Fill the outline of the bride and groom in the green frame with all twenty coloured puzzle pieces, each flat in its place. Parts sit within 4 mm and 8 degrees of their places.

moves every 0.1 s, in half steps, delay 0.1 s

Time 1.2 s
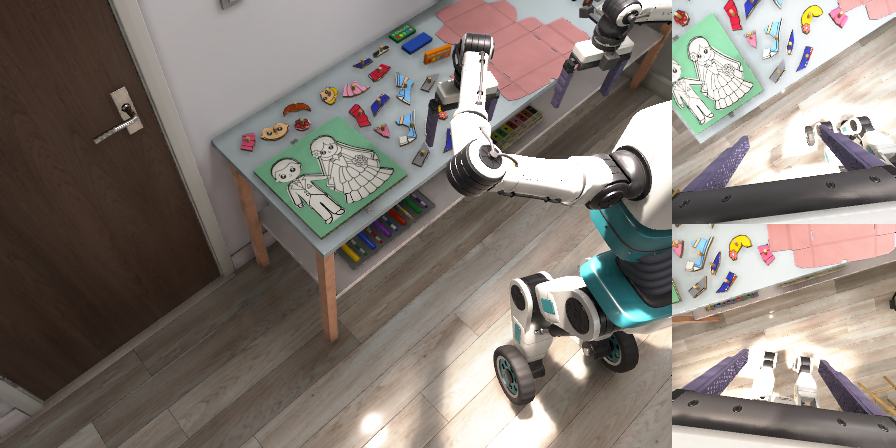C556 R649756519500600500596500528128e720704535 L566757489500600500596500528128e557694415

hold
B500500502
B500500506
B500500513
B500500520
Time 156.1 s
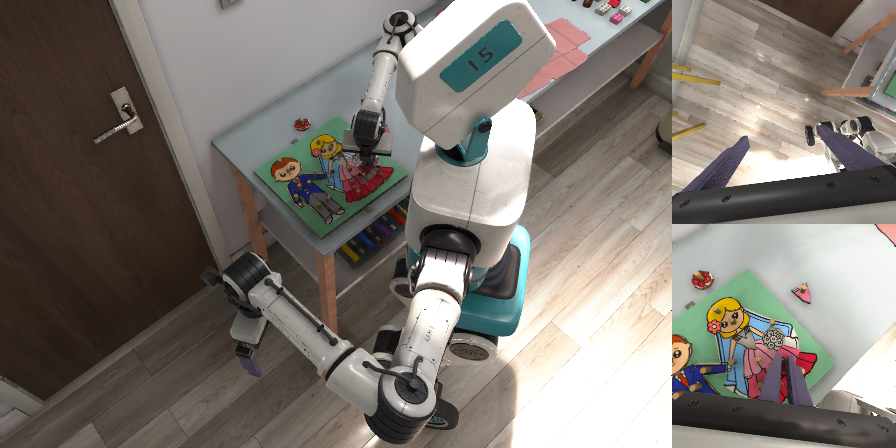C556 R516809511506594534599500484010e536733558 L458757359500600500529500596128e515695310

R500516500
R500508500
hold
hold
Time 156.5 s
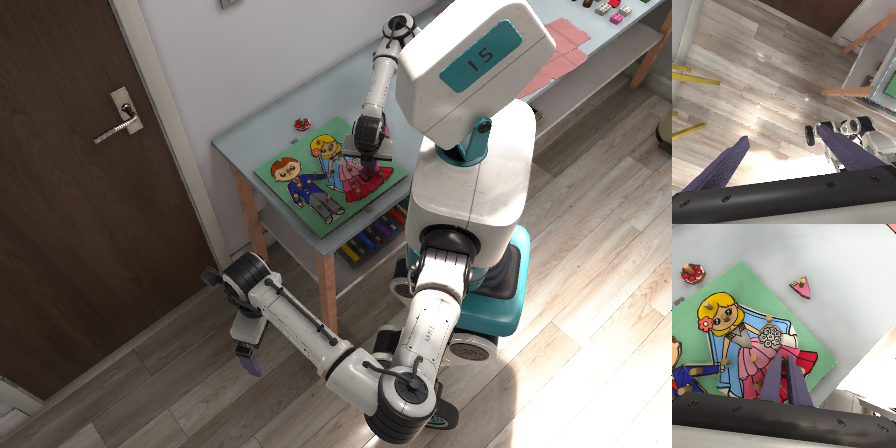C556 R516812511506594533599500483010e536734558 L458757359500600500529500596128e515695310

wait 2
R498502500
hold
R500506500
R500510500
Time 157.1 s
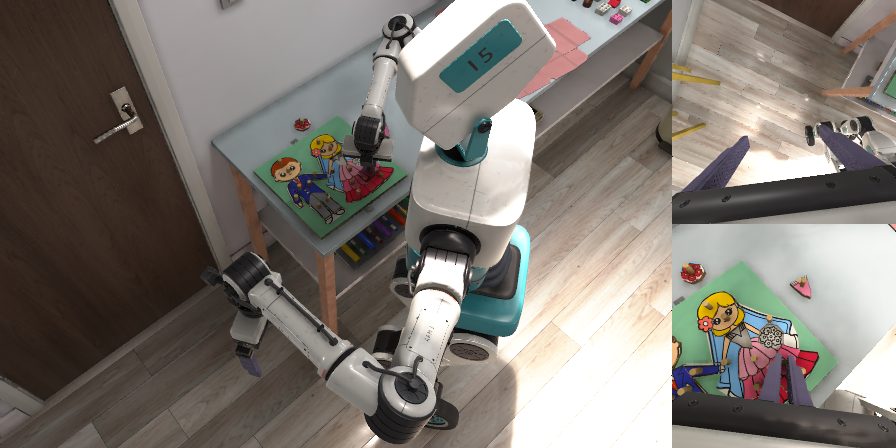C556 R516812511506594533599500483010e536734558 L458757359500600500529500596128e515695310

R500510500
R500510500
R500508500
R500506500
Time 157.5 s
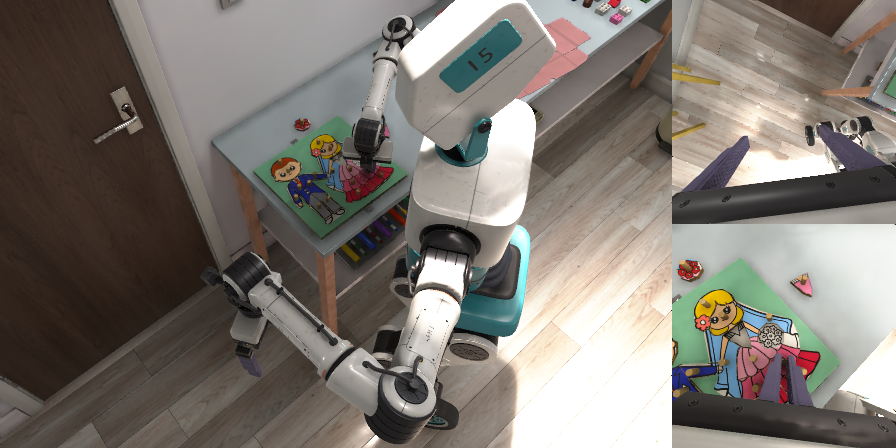C556 R515814511506594533599500483010e536735558 L458757359500600500529500596128e515695310

R500504500
hold
hold
R500502500500500500517
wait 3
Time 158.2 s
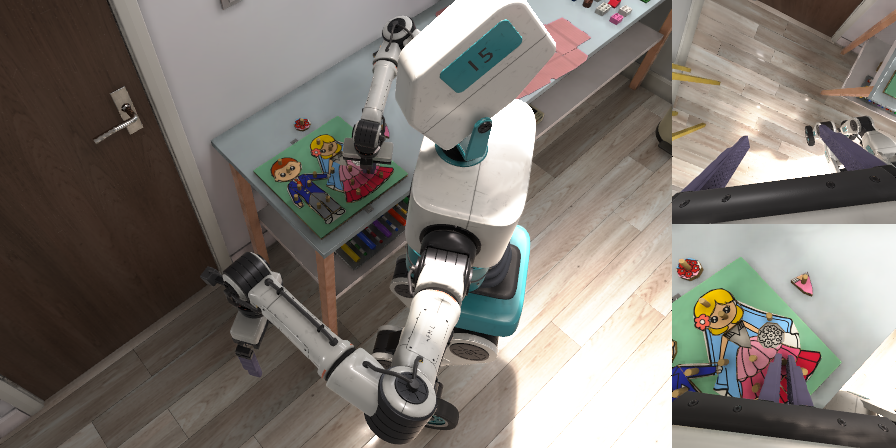C556 R515815511506594533599500484012e536736558 L458757359500600500529500596128e515695310

hold
hold
R500496500
R500490500
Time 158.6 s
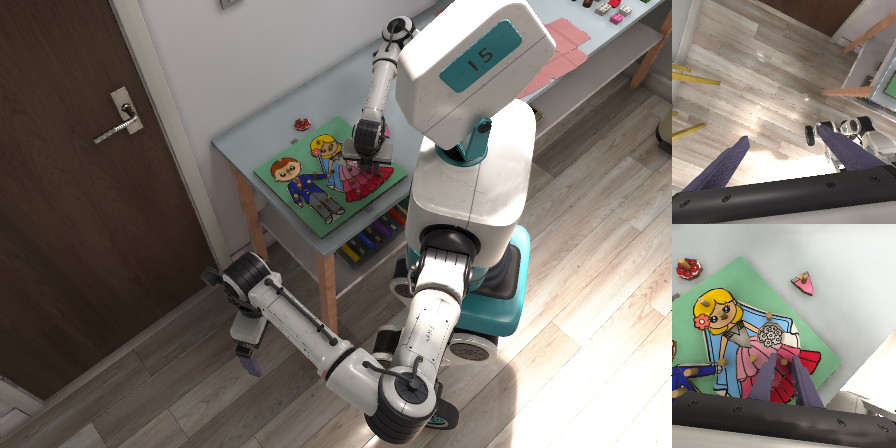C556 R515815511506594533599500484027e536736558 L458757359500600500529500596128e515695310

R500480500
R500470502
R504470510498504500500
R508482526494508502500
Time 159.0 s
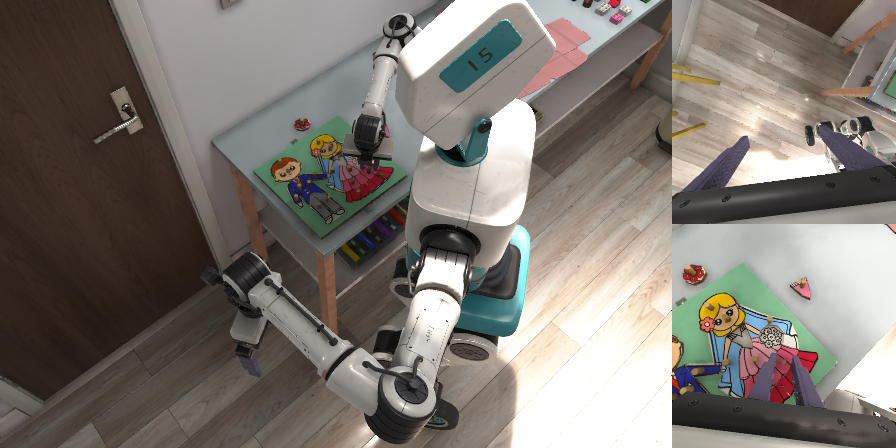C556 R516809512506594533598500482027e538733559 L458757359500600500529500596128e515695310

R517494556488514502500
R525500586480522504500
R530502609476528508500
R534502619474530510500
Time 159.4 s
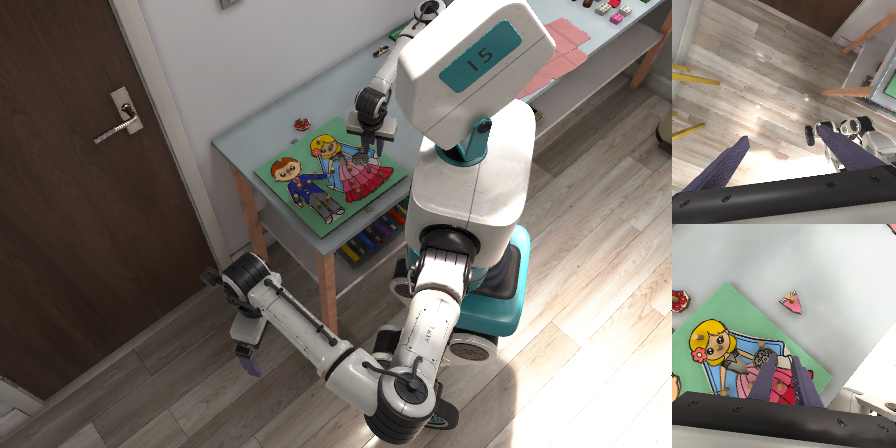C556 R521809529507598518595500468027e568729569 L458757359500600500529500596128e515695310

R534502617476528512500
R530502605480526512500
R525504580486520508500
R515510548492512504500
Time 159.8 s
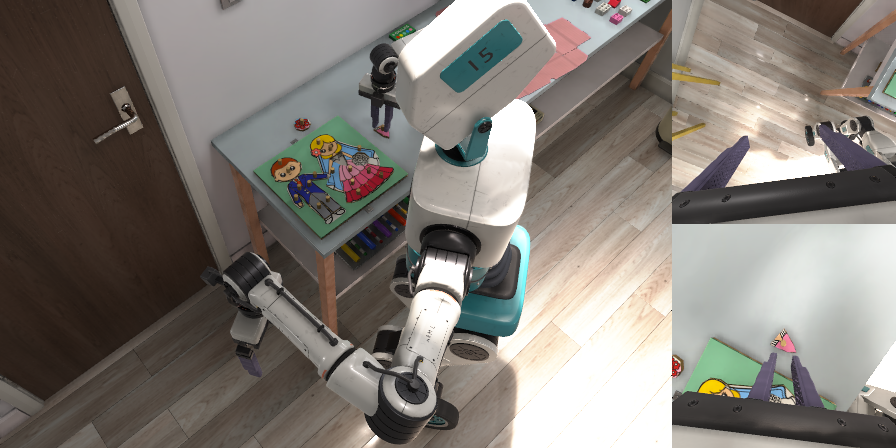C556 R527809549501600503587500451027e594726568 L458757359500600500529500596128e515695310

R506512520498506502500
R502510506
R500506502
R500502500500500500500
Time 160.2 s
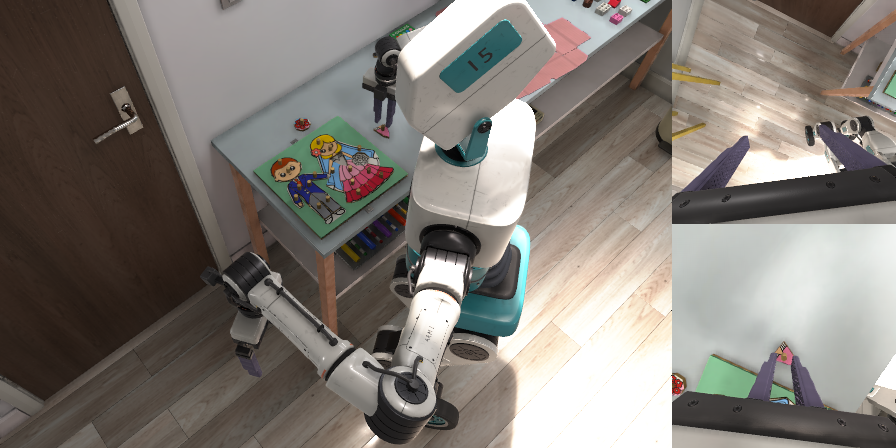C556 R528811554500600500585500448027e600726566 L458757359500600500529500596128e515695310

hold
hold
hold
R500506500
R500512500
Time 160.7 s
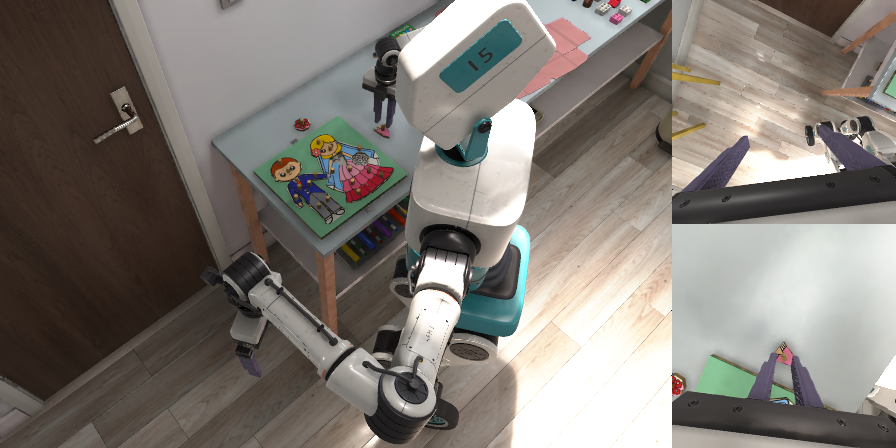C556 R528811553500600500585500448027e600726566 L458757359500600500529500596128e515695310

R500522500
R500528500
R500524500
R500516500500500500473
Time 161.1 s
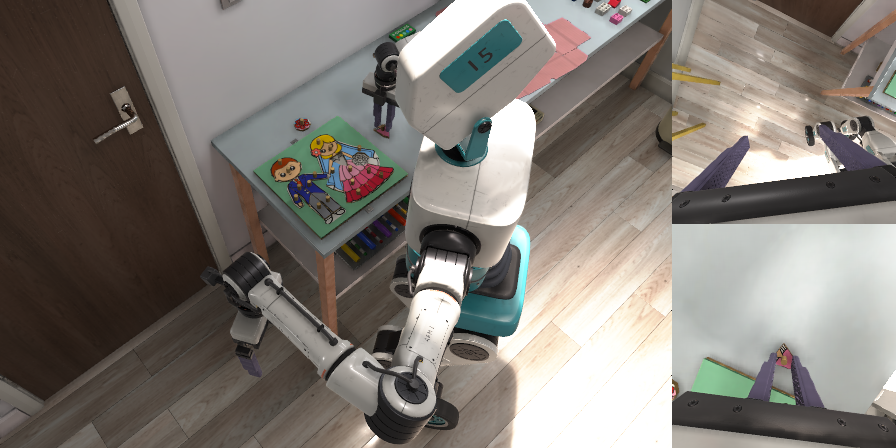C556 R528817553500600500585500448027e598726567 L458757359500600500529500596128e515695310

hold
hold
hold
hold
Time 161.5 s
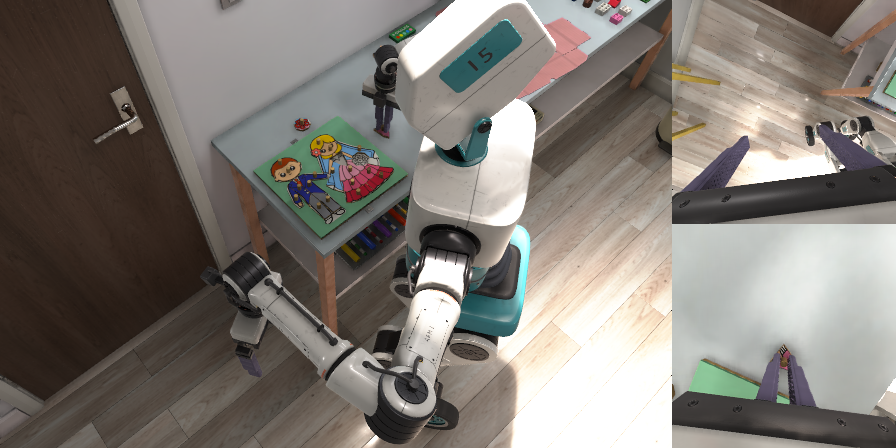C556 R528818553500600500585500448010e598726567 L458757359500600500529500596128e515695310

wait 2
R500494500
R500484500
R500466500
R500452498
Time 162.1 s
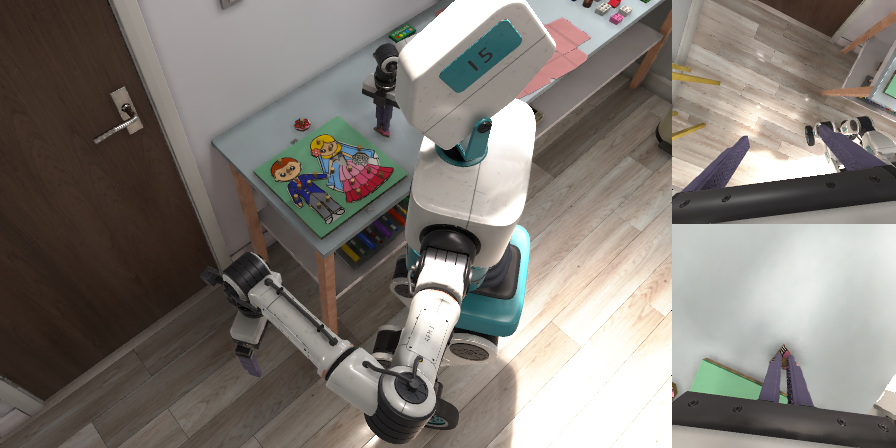C556 R528815553500600500585500448010e599726566 L458757359500600500529500596128e515695310

R494456494500498500500
R484468486
R465484469500494500500
R443494451500490500500
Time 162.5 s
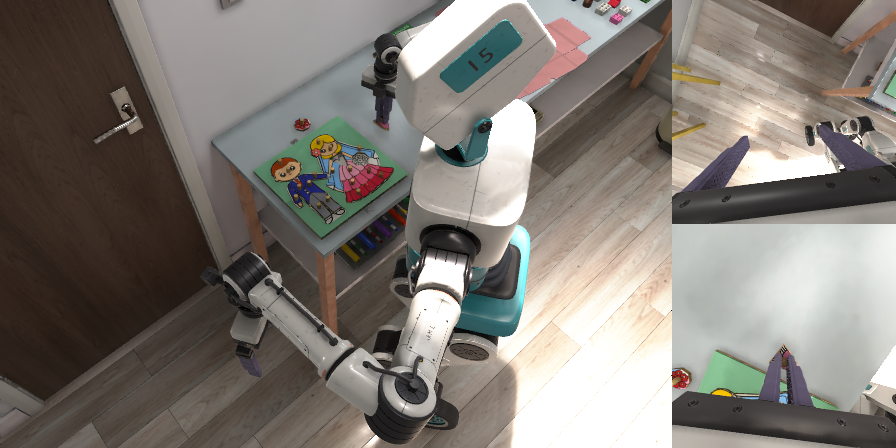C556 R525807551500600500586500449010e596726567 L458757359500600500529500596128e515695310

R425500435500486500500e396506518
R413500425500484500500e380504512
R409500422500484500500e374502502
R415502425500486500500
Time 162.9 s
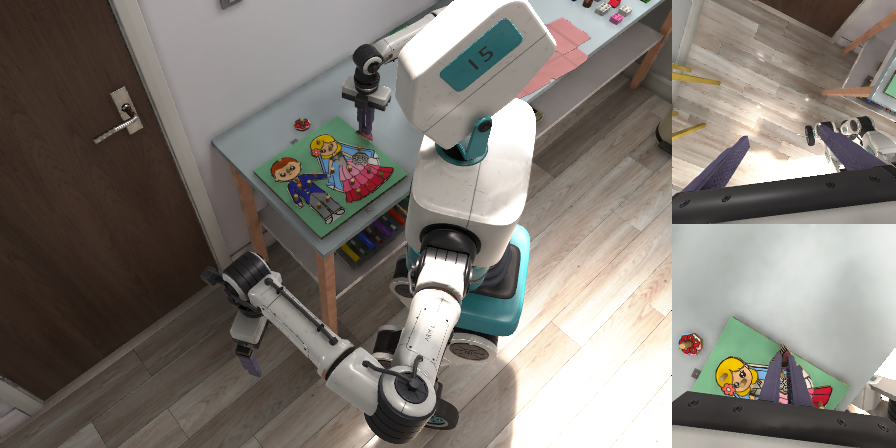C556 R508807537500600500591500459010e571727570 L458757359500600500529500596128e515695310

R429504437498488502500
R447508453498492502500
R468518473500494502500
R488528490
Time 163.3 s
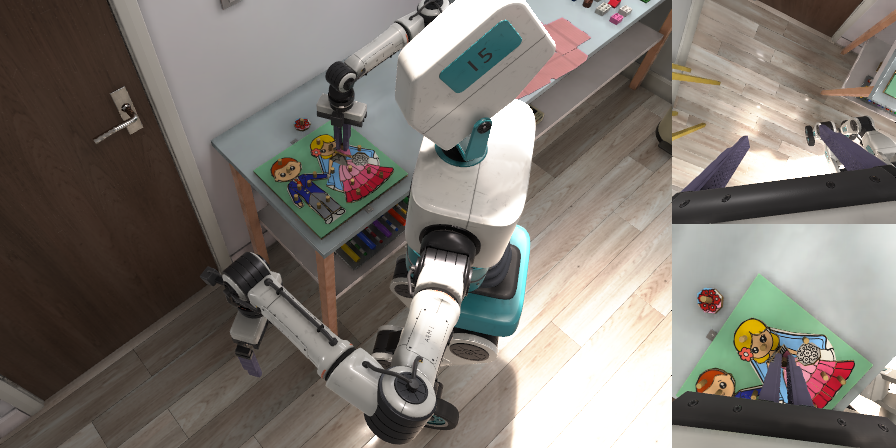C556 R495807525501600500594499466010e556728567 L458757359500600500529500596128e515695310

R498526498
R500516500
R500508500
hold
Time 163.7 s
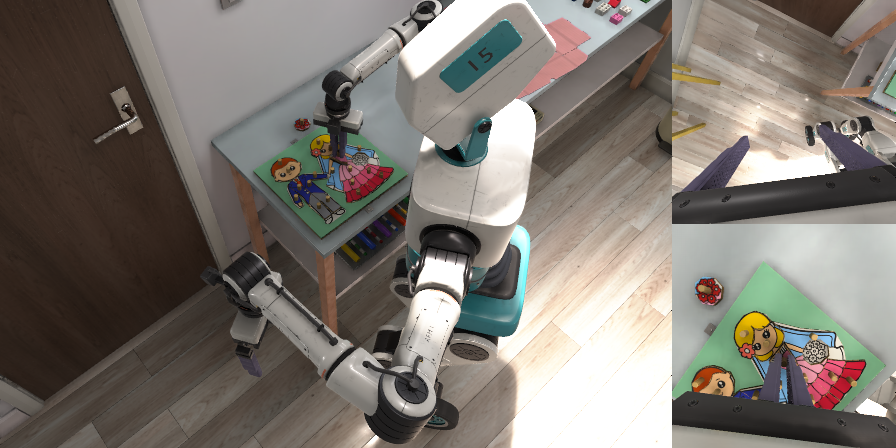C556 R494812524500600500594500467010e554730566 L458757359500600500529500596128e515695310

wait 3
R500502502
hold
R500506500
R500510500
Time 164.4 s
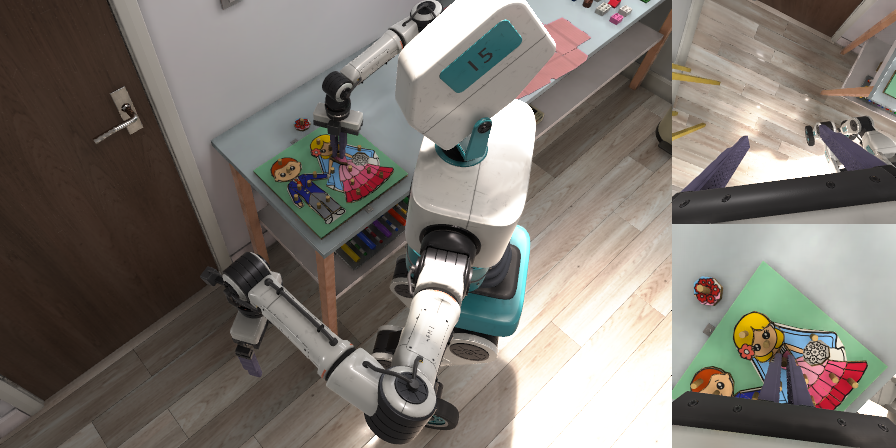C556 R494813524500600500594500467010e554730566 L458757359500600500529500596128e515695310

R500512500
R500510500
R500508498
R500508498
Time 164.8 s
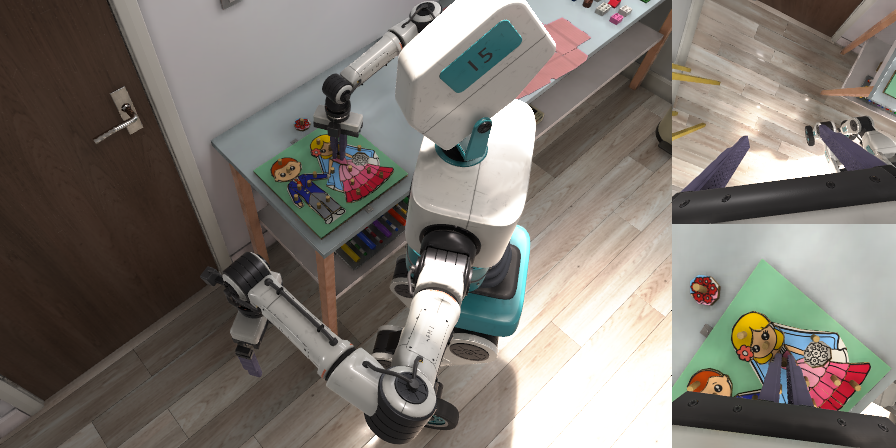C556 R494815524500600500594500467010e553731566 L458757359500600500529500596128e515695310

hold
hold
R500502500500500500517
hold
hold
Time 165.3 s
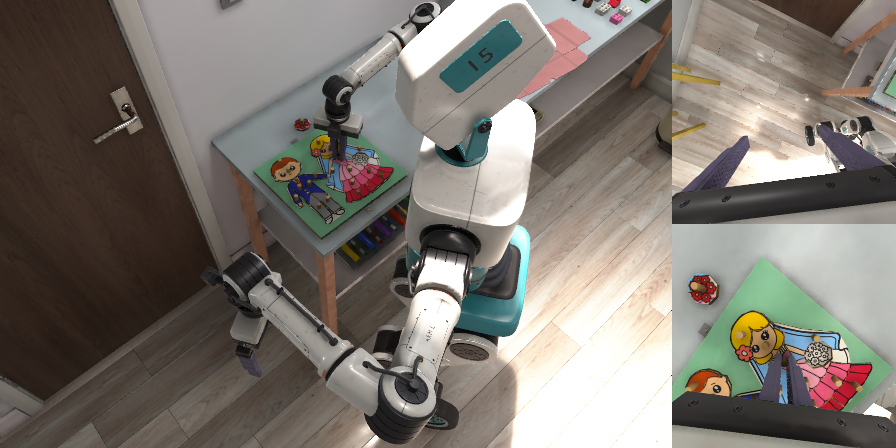C556 R494816524500600500594500467014e553731566 L458757359500600500529500596128e515695310

hold
hold
R500492500
R500484500
R500474502
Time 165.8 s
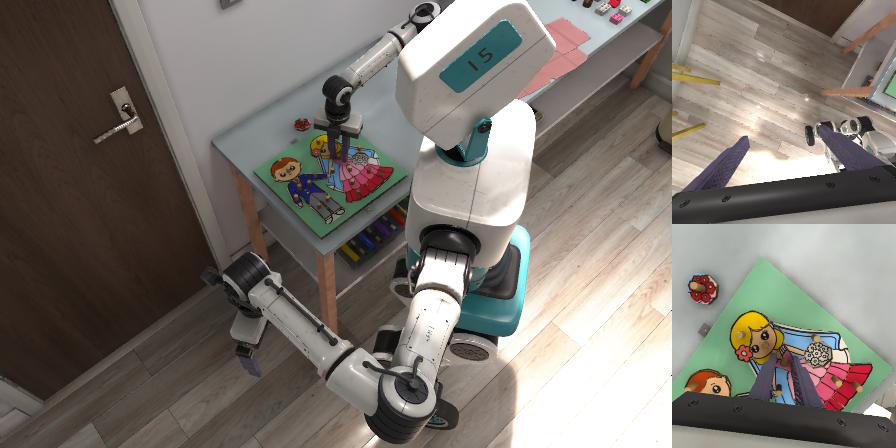C556 R494816524500600500594500467027e553731566 L458757359500600500529500596128e515695310

R502468504
R506474518
R511486536502498498500
R521496568506494498500
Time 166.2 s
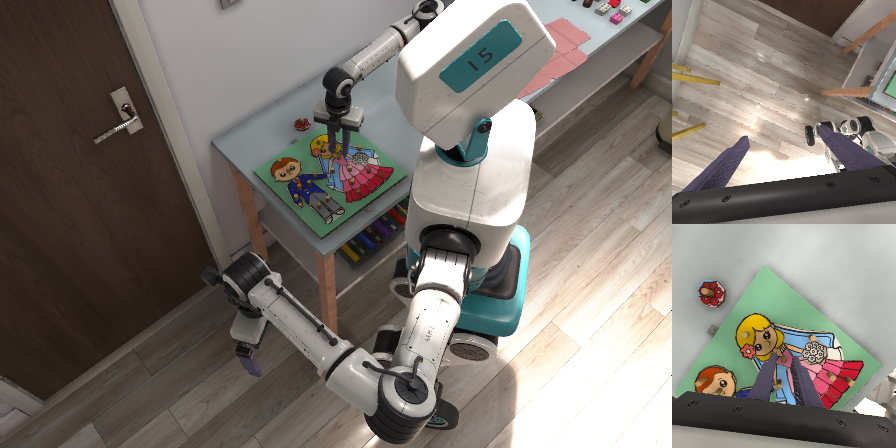C556 R495810526500600501594500467027e557729567 L458757359500600500529500596128e515695310

R528498596508492498500
R536500613508490496500
R538500619510490496500e564486509
R536500623510490498500
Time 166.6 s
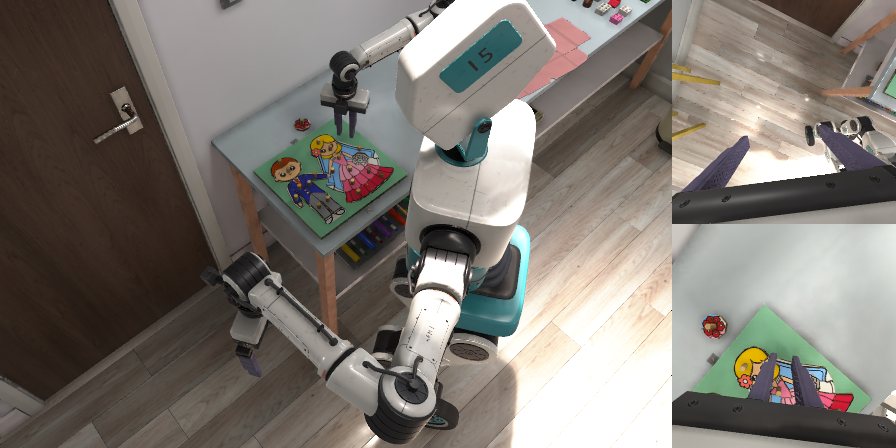C556 R501809548502600506596500473027e571727570 L458757359500600500529500596128e515695310

R536498623510490498500
R538498621512490496500
R538498621512490498500
R536500621512490498500
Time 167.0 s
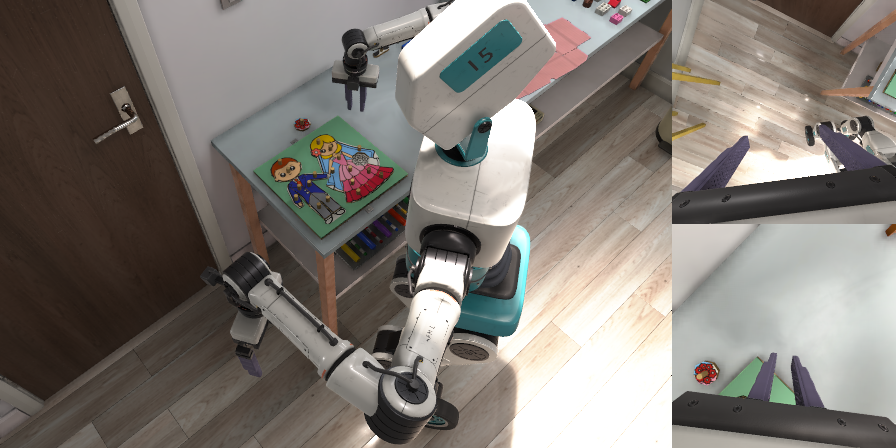C556 R508809571503599513598500480027e580727570 L458757359500600500529500596128e515695310

R538500623512490498500
R536500621510490498500
R538498621510490498500
R536498621512490500500
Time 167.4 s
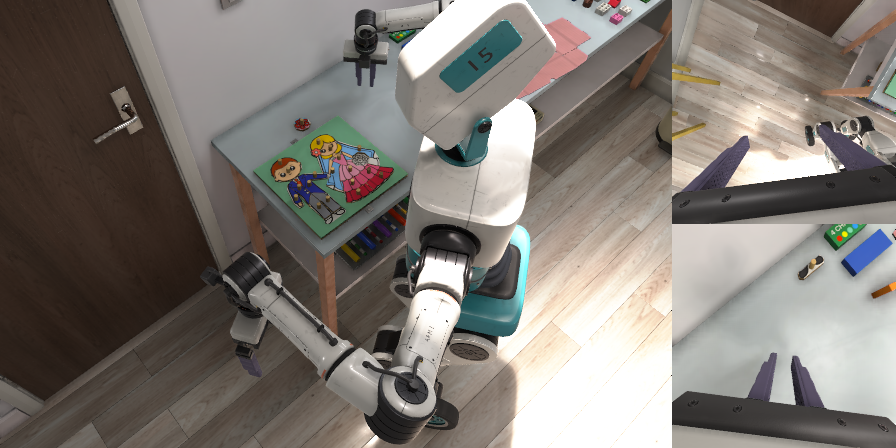C556 R518809601503598521599500488027e588727569 L458757359500600500529500596128e515695310

R536498623512490500500
R536498623512490498500
R536500619512490498500
R532500607512492500500
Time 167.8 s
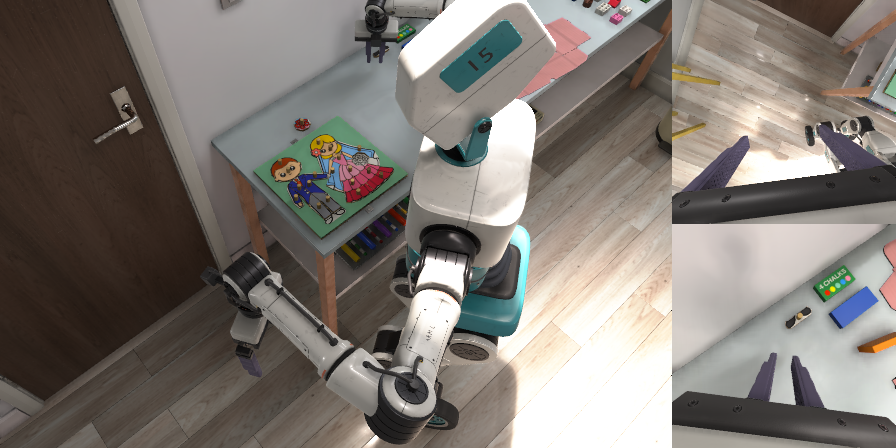C556 R526809628502596528600500495027e586727569 L458757359500600500529500596128e515695310

R524500588510492500500
R515504558506494500500
R505508530e486498502
R500510512e490498500
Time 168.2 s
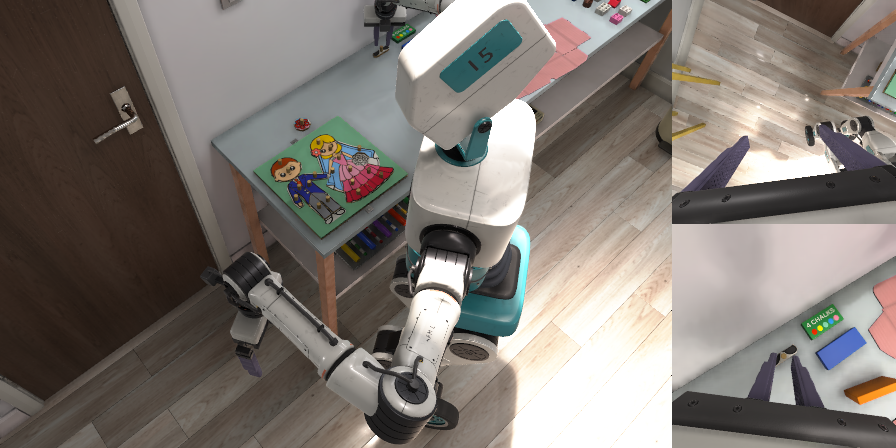C556 R531809644500594533600500500027e582728569 L458757359500600500529500596128e515695310

R498508504502500500500e496500500
Re502498500
hold
hold
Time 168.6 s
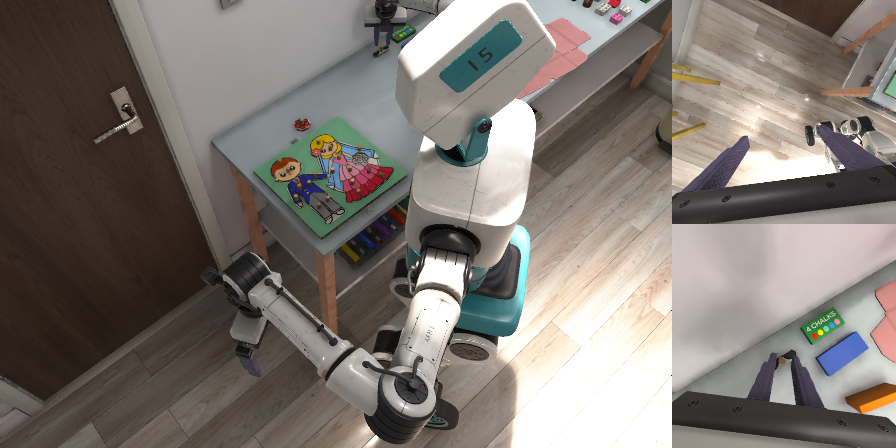C556 R531811645500594534600500500027e582728570 L458757359500600500529500596128e515695310

hold
R498506500
R498512500
R498522500
R500528500
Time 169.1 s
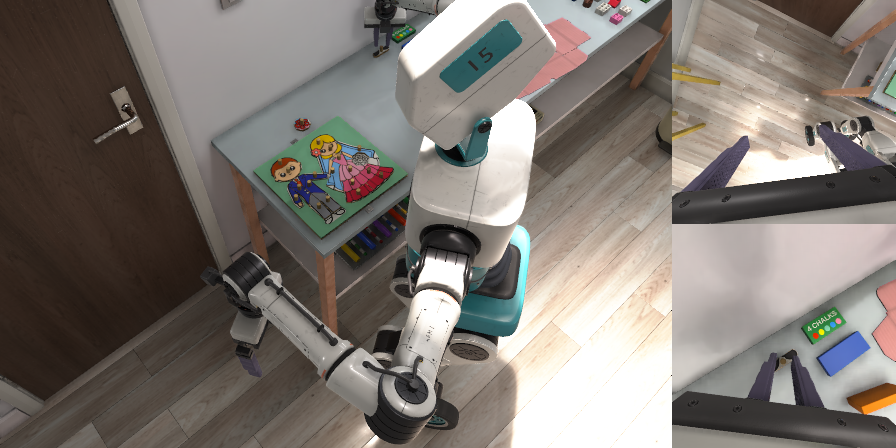C556 R531812645500594534600500500027e581728570 L458757359500600500529500596128e515695310

R500522500
R500514498500500500473
hold
R500502500
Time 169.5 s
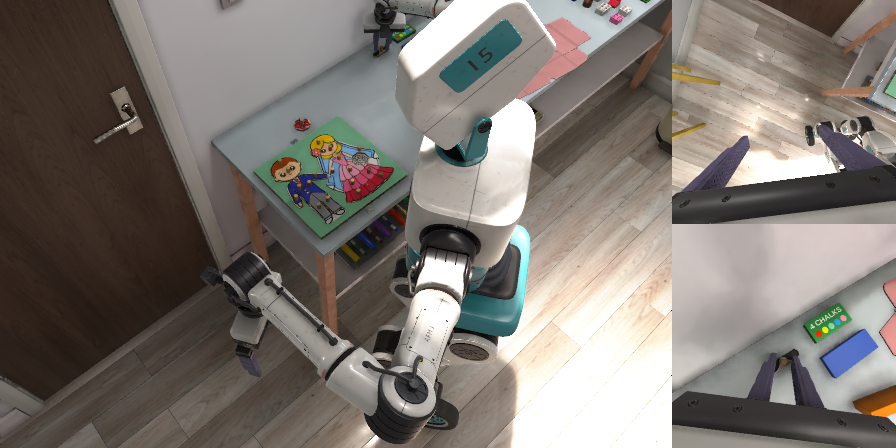C556 R531816645500594534600500500027e580729570 L458757359500600500529500596128e515695310

hold
hold
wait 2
R500492500
R500482500
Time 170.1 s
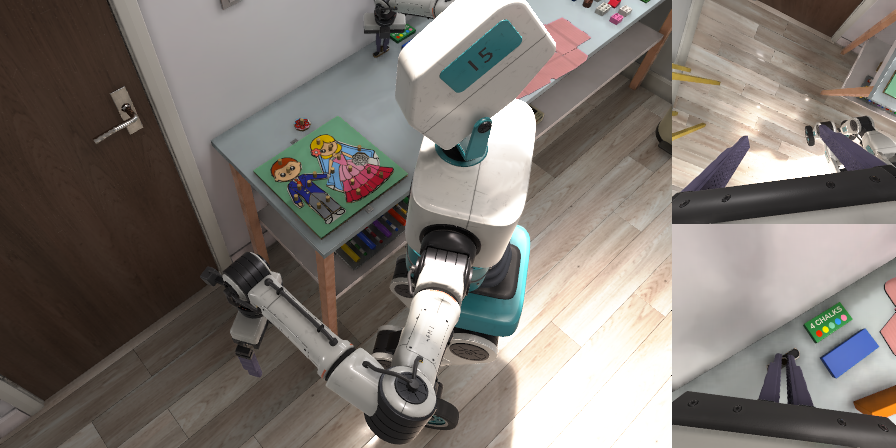C556 R531817645500594534600500500010e580729570 L458757359500600500529500596128e515695310

R500464500
R500450498
R498456490
R494470474
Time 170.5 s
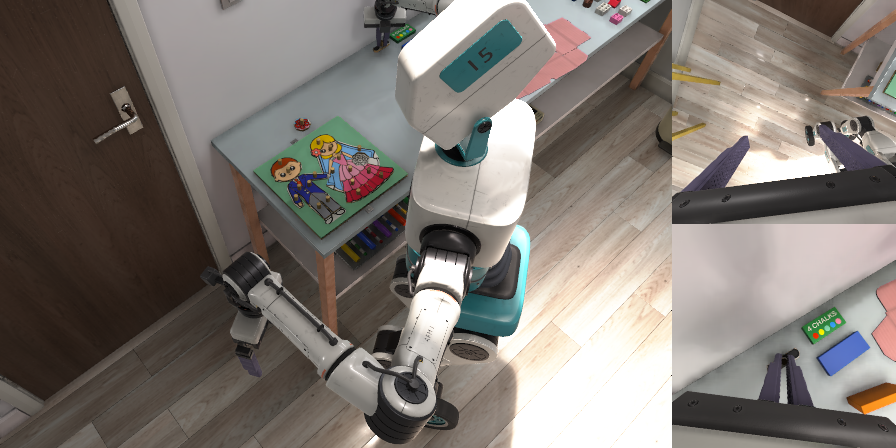C556 R531808644500594534600500500010e583727569 L458757359500600500529500596128e515695310

R487486444
R479496416
R474500394
R472502380
